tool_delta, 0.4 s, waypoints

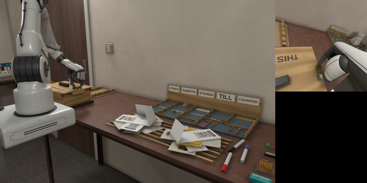R -415 319 1415, 0 100 0, 100 0 8, 9, tips 16 45 177, 26 86 179, 9 63 98, -14 59 88, -31 58 79. Base. Camera 470, 0 25 97, 100 2 0

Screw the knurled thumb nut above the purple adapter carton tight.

R501499500500500500507t506495500i496504499m500500501r500500500l501500500 B500500500
